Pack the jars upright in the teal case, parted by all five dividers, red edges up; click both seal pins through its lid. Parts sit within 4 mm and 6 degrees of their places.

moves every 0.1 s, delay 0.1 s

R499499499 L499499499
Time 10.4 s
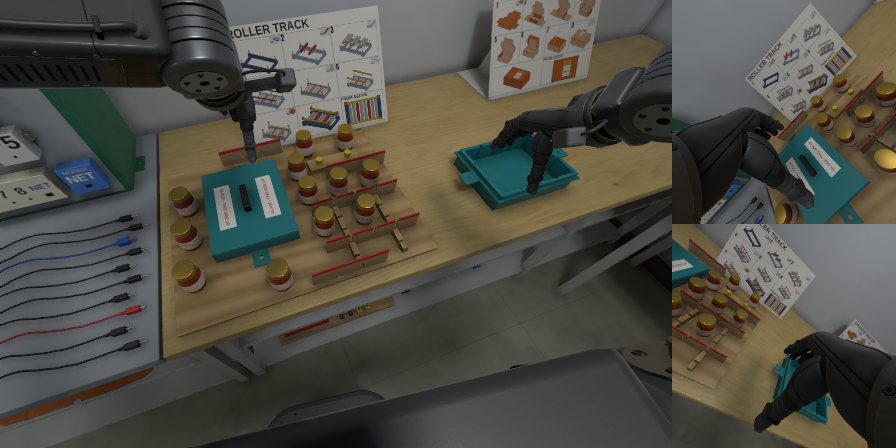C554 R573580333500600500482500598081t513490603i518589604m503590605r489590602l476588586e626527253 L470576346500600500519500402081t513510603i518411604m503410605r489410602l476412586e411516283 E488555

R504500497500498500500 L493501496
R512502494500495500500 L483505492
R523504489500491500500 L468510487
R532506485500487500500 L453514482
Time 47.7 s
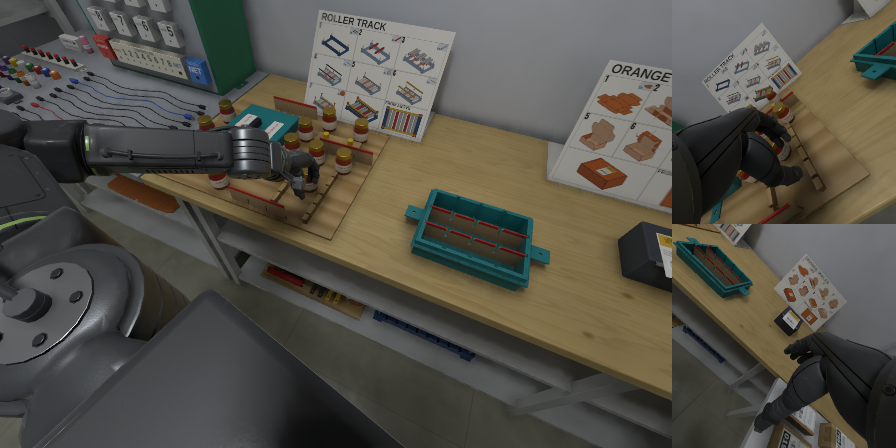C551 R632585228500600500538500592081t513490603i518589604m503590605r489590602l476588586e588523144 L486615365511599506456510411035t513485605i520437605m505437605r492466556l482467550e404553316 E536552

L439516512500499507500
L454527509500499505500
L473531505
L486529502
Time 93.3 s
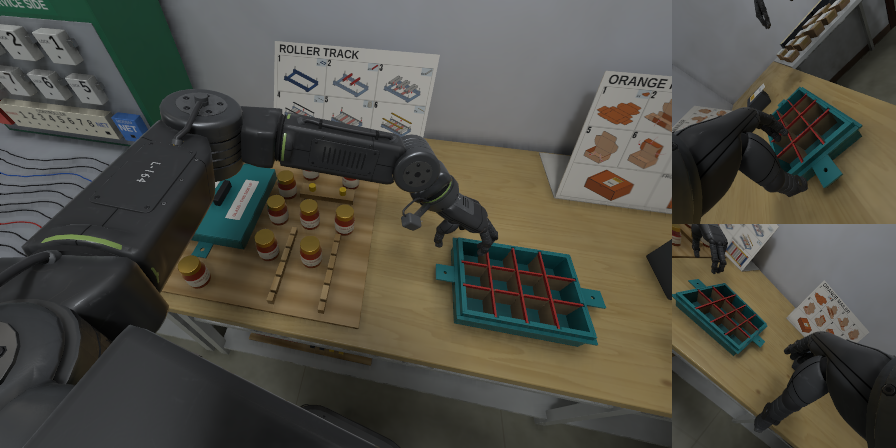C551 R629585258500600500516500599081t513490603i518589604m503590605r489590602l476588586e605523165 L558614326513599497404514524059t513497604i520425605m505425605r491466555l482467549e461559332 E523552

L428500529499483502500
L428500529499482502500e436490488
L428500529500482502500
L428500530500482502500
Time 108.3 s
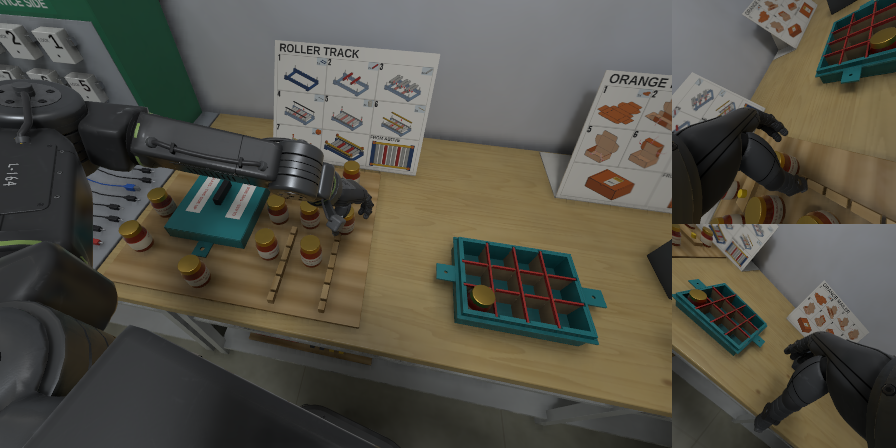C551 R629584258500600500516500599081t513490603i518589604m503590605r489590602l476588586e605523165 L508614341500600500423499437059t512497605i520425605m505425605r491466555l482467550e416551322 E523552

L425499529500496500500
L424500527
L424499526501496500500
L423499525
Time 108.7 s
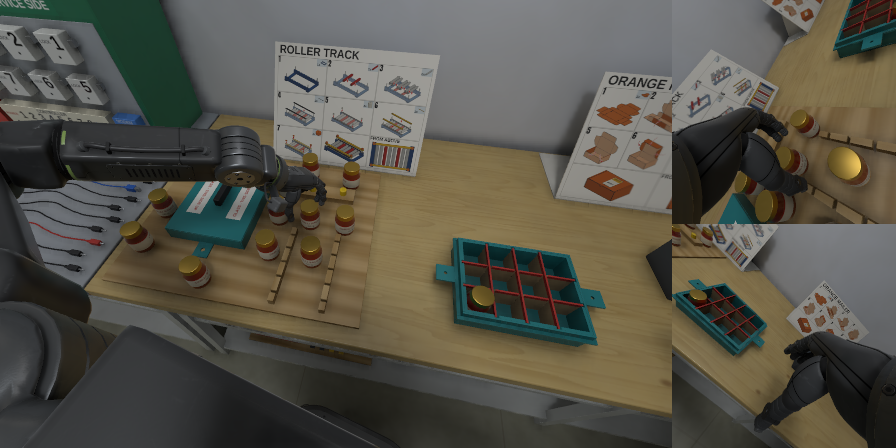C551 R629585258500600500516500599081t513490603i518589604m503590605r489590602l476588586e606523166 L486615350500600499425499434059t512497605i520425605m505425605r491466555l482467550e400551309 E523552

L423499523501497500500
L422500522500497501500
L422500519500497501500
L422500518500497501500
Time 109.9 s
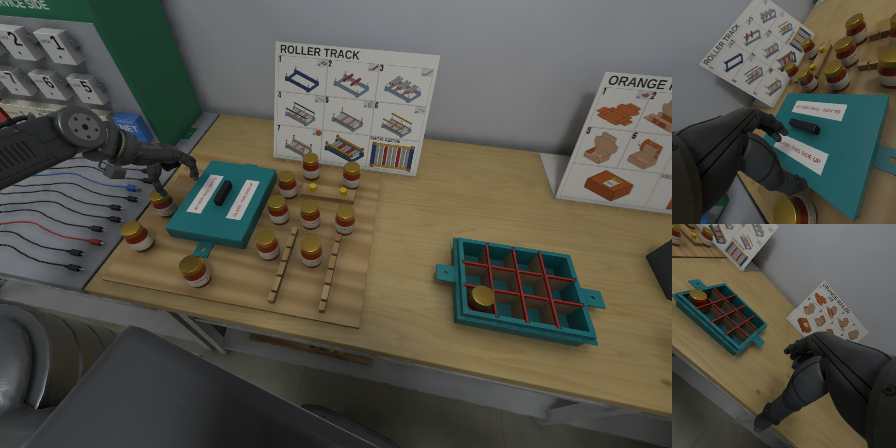C551 R629585258500600500516500599081t513490603i518589604m503590605r489590602l476588586e606523166 L415615369500600500432500427059t512497605i520425605m505425605r491466555l482467550e384554283 E523552

L458517507501498501500
L475519504
L488515502
hold
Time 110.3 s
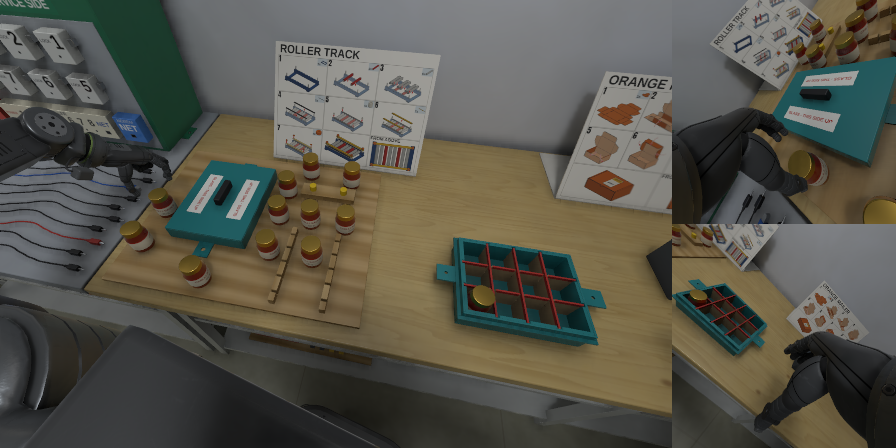C551 R630585258500600500516500599081t513490603i518589604m503590605r489590602l476588586e606523166 L400619372501600500433500426059t512497605i520425605m505425605r491466555l482467550e385554286 E523552

hold
hold
hold
hold
hold
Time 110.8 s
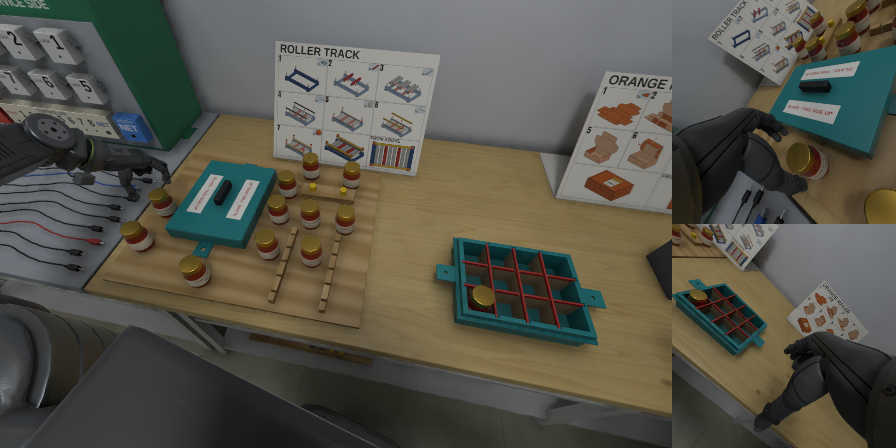C551 R629585258500600500516500599081t513490603i518589604m503590605r489590602l476588586e606523166 L398621373500600500433500425059t512497605i520425605m505425605r491466555l482467550e385554287 E523552

L501499498
L502499498
hold
L502500499
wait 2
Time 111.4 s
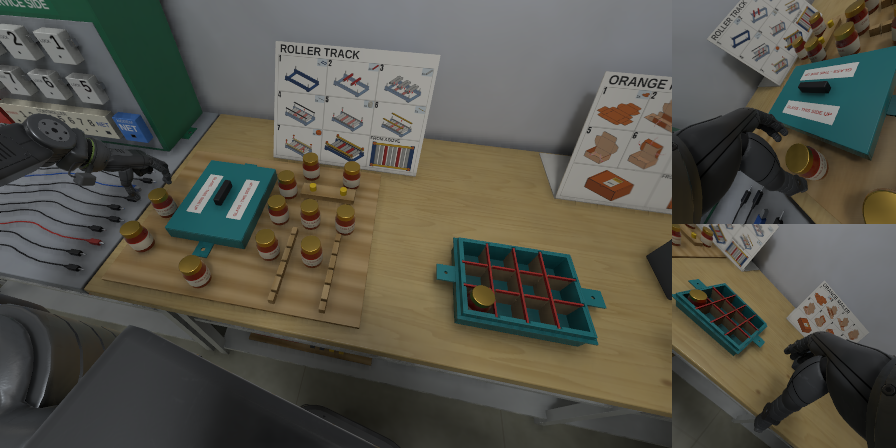C551 R629585258500600500516500599081t513490603i518589604m503590605r489590602l476588586e606523166 L399621372500600500434500425059t512497605i520425605m505425605r491466555l482467550e385554287 E523552

hold
L500503499t500499500i500503500m500502500
L501507499t500496500i500506500m500505500
L501512499
L501514499t500496500i500505500m500505500
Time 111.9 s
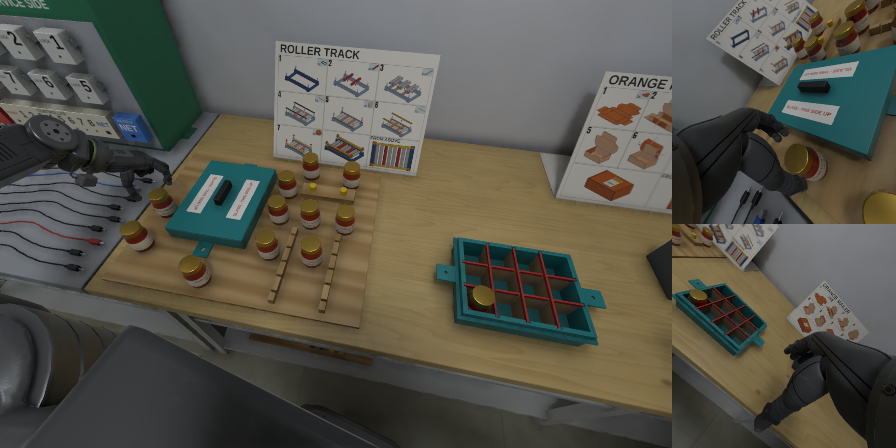C551 R629585258500600500516500599081t513490603i518589604m503590605r489590602l476588586e606523166 L399622372500600500433500425056t512496605i520427605m505427605r491466555l482467550e385554287 E523552

L500513499t500496500i500505500m500505500
L500511499t500496500i500505500m500505500
Lt500496500i500505500m500505500
L500503499t500496500i500505500m500505500
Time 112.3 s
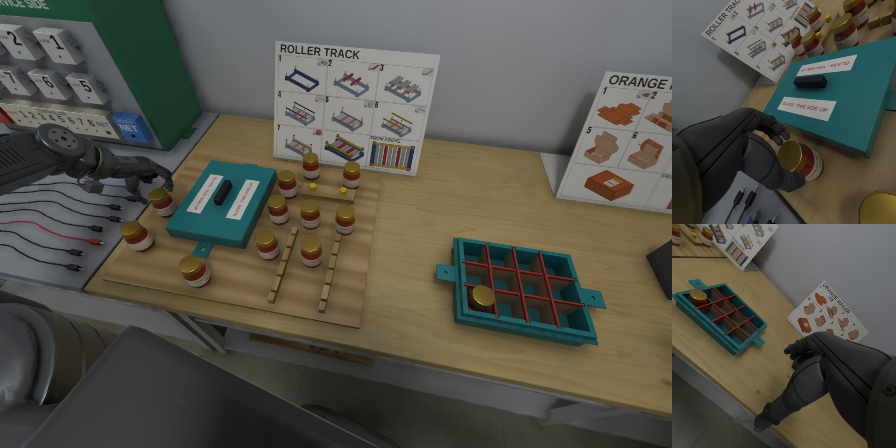C551 R629585258500600500516500599081t513490603i518589604m503590605r489590602l476588586e606523166 L399626372500600500433500425045t512491605i520434605m505433605r491466555l482467550e386554288 E523552

Lt500496500i500505500m500505500
Lt500496500i500505500m500501500
Lt500495500i500502500m500499500
Lt501495499m500503499
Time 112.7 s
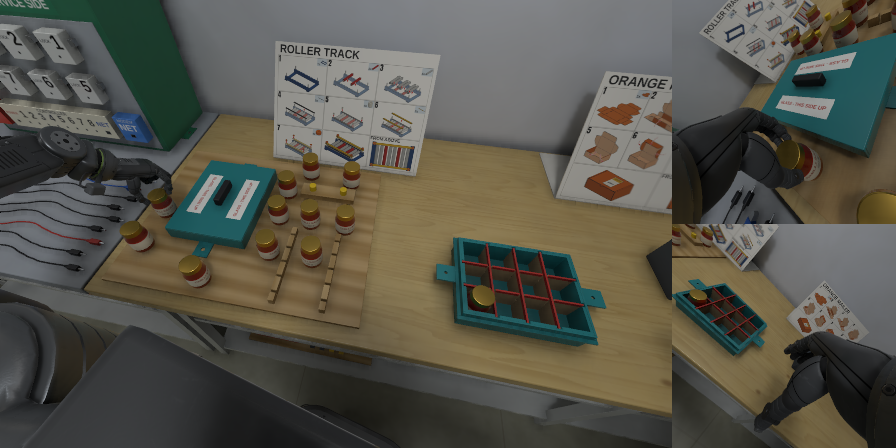C551 R629585258500600500516500599081t513490603i518589604m503590605r489590602l476588586e606523166 L399627372500600500433500425037t512488605i520439605m505438606r491466555l482467550e386554289 E523552

Lt501487498i499505499m500507498r500500498l501499498
L500497499t502482496i499509498m500510497
L500488499500500499500i499510498r500500497
L501475499t501481496i499511498m500510497l501500498
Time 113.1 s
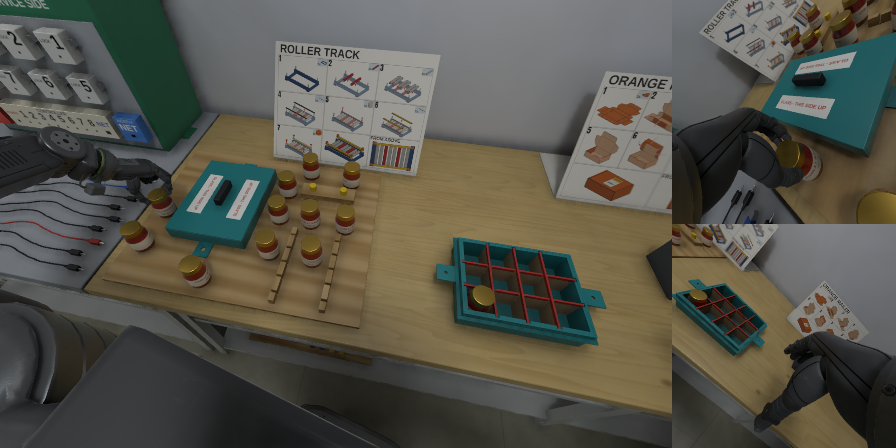C551 R629585258500600500516500599081t513490603i518589604m503590605r489590602l476588586e606523166 L399627372500600500433500425035t513486604i520439605m505438605r491466554l482467548e386554289 E523552

L501457499t501481496m499511497r500500498
L503444498r500500498l500500498
L517442494500501500500t502479495i498512497r500500498l500500498
L533449489t502478495r500500498
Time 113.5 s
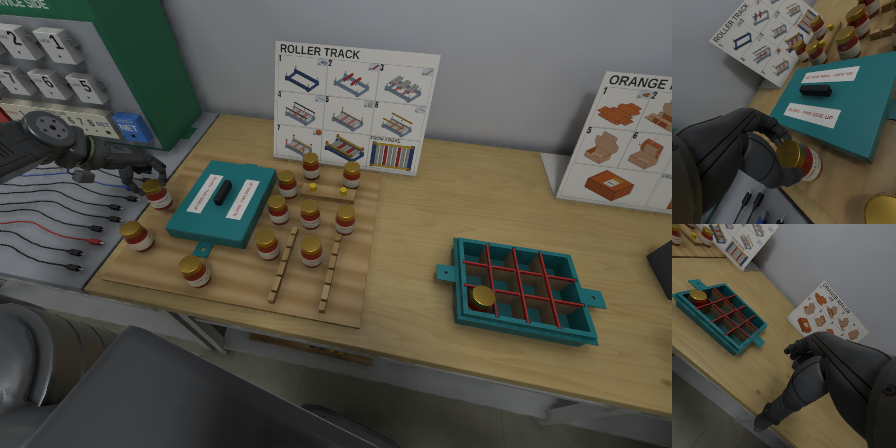C551 R630585258500600500516500599081t513490603i518589604m503590605r489590602l476588586e606523166 L400618372501600500433501425034t513486604i520440605m505439605r491466552l482467546e385554285 E523552

L551465484500502501500r500500498l500500498e495501484
L563480481500503501500i499511497r500499498e497503489
L570491478500503500500
L574496478500504499500
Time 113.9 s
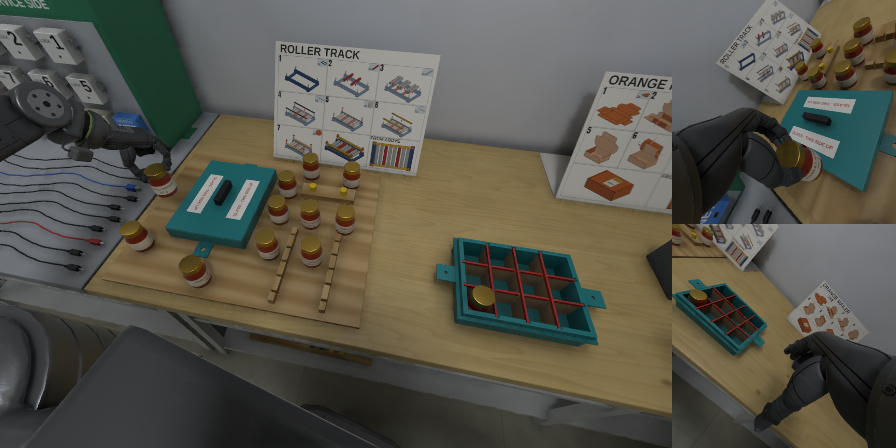C551 R629585258500600500516500599081t513490603i518589604m503590605r489590602l476588586e606523166 L412605369500600500432500426034t513486604i520440605m505439605r491466549l482466544e383554280 E523552

L575498477t501478495r500499498l500499499
L576499477500504499500
L576499477500504499500
L576499477
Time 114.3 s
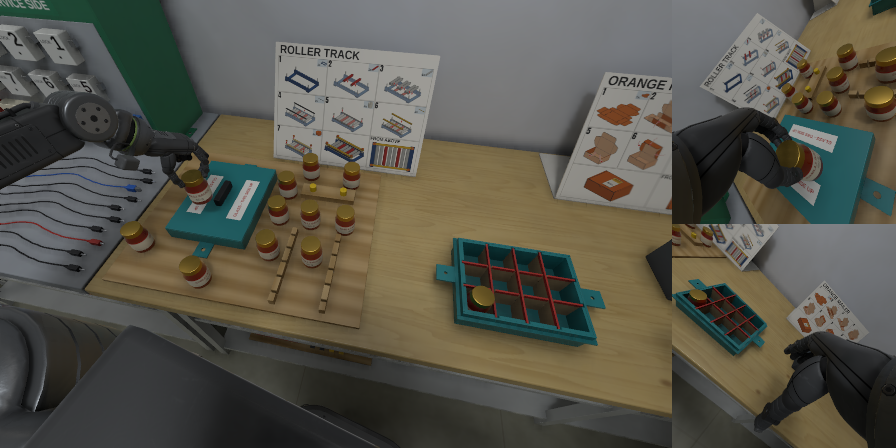C551 R629585258500600500516500599081t513490603i518589604m503590605r489590602l476588586e606523166 L434605362500600500430500429033t512486604i520440605m505439605r492465548l482466543e383554281 E523552

L576499477500503499500
L576499477499503499500
L575499477499504499500
L575499477500504499500
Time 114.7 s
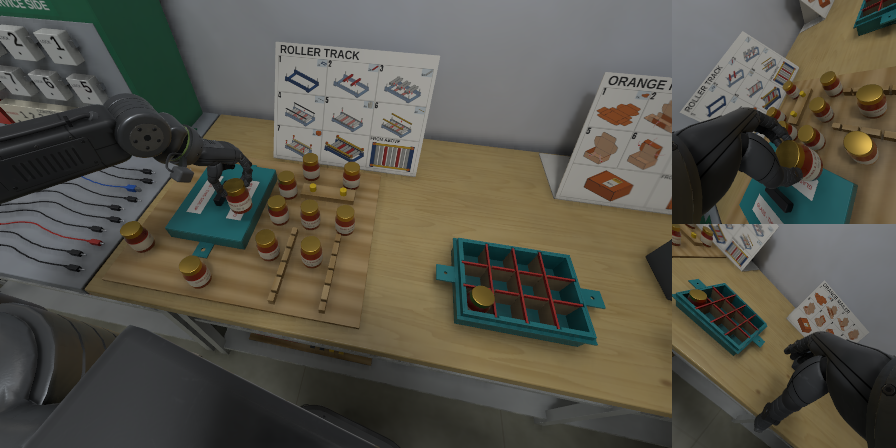C551 R629585258500600500516500599081t513490603i518589604m503590605r489590602l476588586e606523166 L457605355499600500428500431033t512486604i520440605m505439605r492464547l482466543e386552289 E523552

L575499477500504499500
Re500501500 L575499476500503499500e535492550
L575499476500503499500
L574498477500503499500
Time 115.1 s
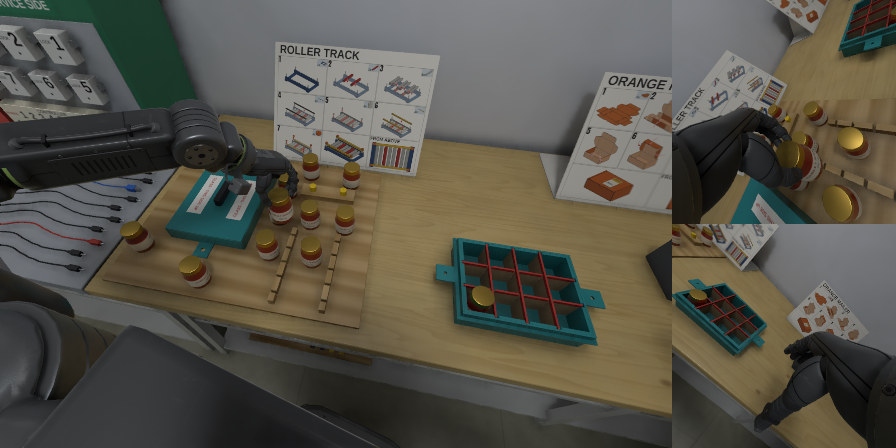C551 R629585258500600500516500599081t513490603i518589604m503590605r489590602l476588586e606523166 L480605348500600500425499434033t512486604i520440605m505439605r492464547l482466543e394551302 E523552

L574498477500503500500
L574498477500503499500e560493548
Re500500501 L575499477500503499500
L574499477500503499500
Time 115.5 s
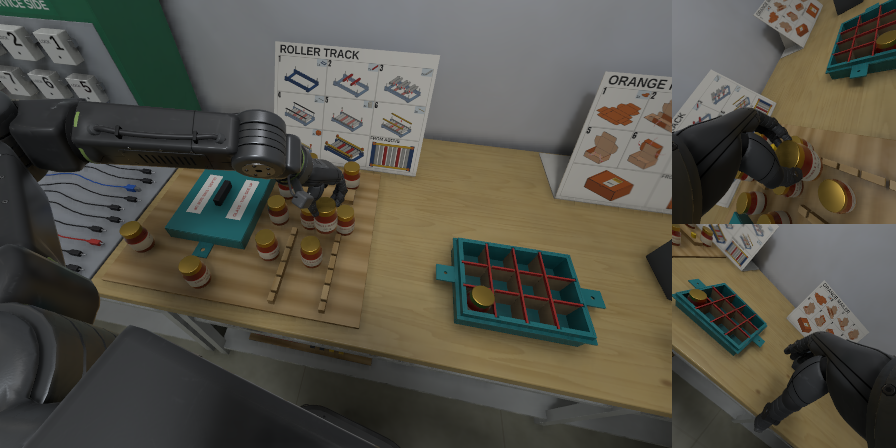C551 R629585258500600500516500599081t513490603i518589604m503590605r489590602l476588586e606523166 L502604341499600500423499436033t512486604i520440605m505439605r492464547l482466543e410548318 E523552

L574499477500504499500
L574499477
L574498477500503499500
L574499477500503499500
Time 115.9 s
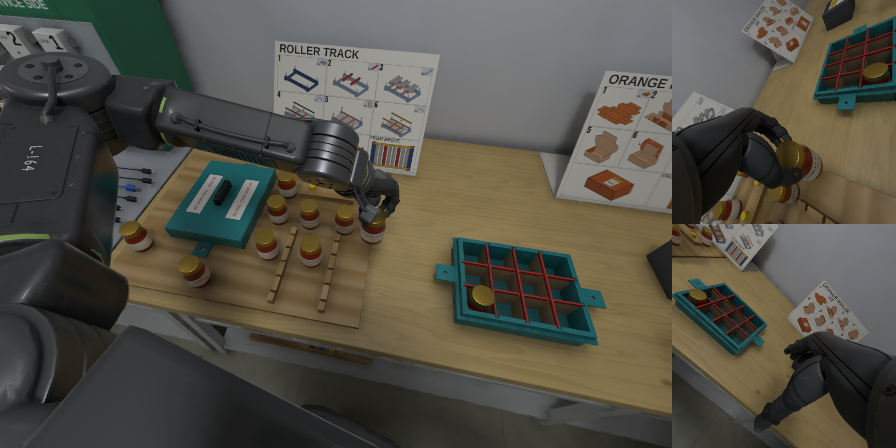C551 R629585258500600500516500599081t513490603i518589604m503590605r489590602l476588586e605523166 L525604334499600500421499439033t512486604i520440605m505439605r492464547l482466543e432546329 E523552

L574499477500504499500e580502509
L574499477
L574498477500503499500
L572499478501503499500
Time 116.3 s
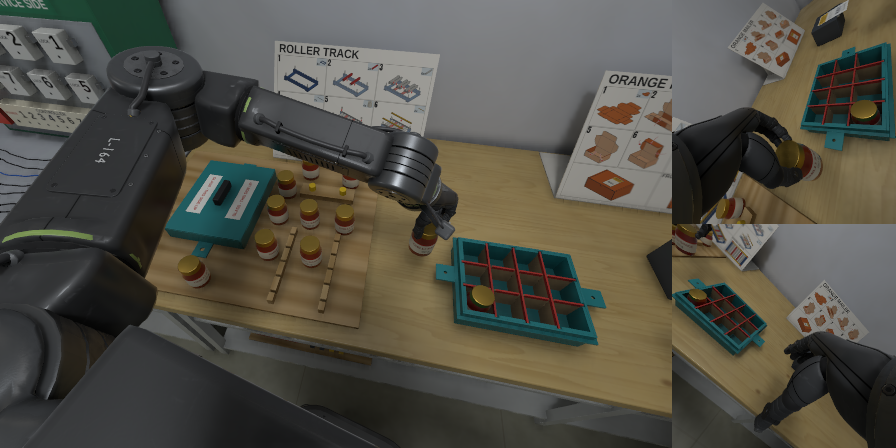C551 R629585258500600500516500599081t513490603i518589604m503590605r489590602l476588586e605523165 L547604327499600499419499442033t512486604i520440605m505439605r492464547l482466543e456547333 E523552

L565505480501503500500e565506489
L554512484e556511488
L537518489500502499500e540511489
L521520494e522514493
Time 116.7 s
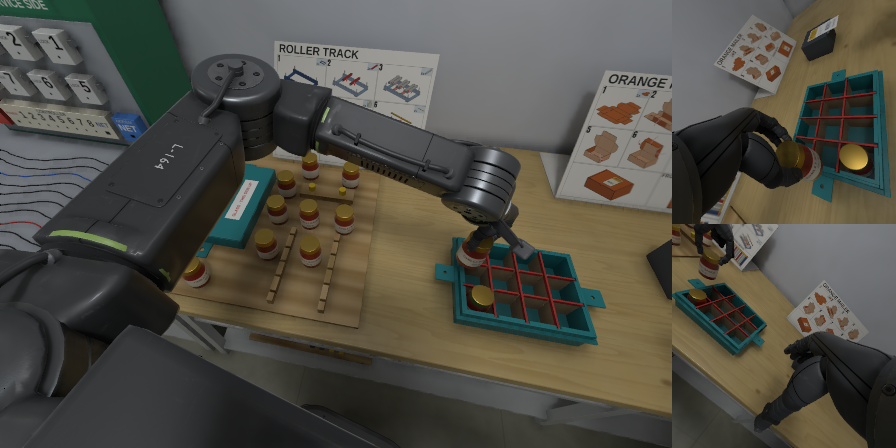C551 R629585258500600500516500599081t513490603i518589604m503590605r489590602l476588586e605523166 L568605321499600500417499444033t512486604i520440605m505439605r492464547l482466543e477549330 E523552

L508515498
hold
L499503500
hold
